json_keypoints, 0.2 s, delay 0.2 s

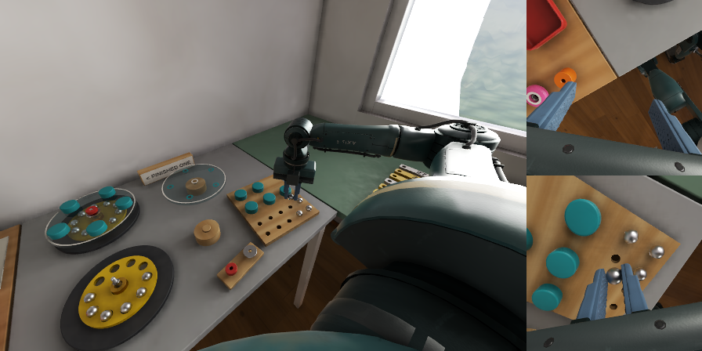R 377 -413 68, 1 -1 -100, -80 -60 0, 18. L 300 240 185, 0 0 -100, -69 -72 1, 88. Base. Head -41 38. Camera 95 -56 490, 60 -52 -61, -65 -76 0
{"right": {"points": [376.1, -412.1, 188.4, 392.8, -401.3, 68.5, 362.0, -424.3, 68.3]}, "left": {"points": [300.4, 240.0, 304.8, 262.4, 200.4, 185.1, 337.4, 278.7, 184.5]}, "base": [0.0, 0.0, 0.000], "head": [-0.709, 0.658]}

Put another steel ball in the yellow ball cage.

{"right": {"points": [391.4, -349.3, 213.7, 405.8, -339.9, 93.7, 379.0, -360.0, 93.6]}, "left": {"points": [300.4, 240.1, 304.7, 262.4, 200.5, 185.0, 337.4, 278.8, 184.3]}, "base": [-0.1, 0.1, 0.000]}
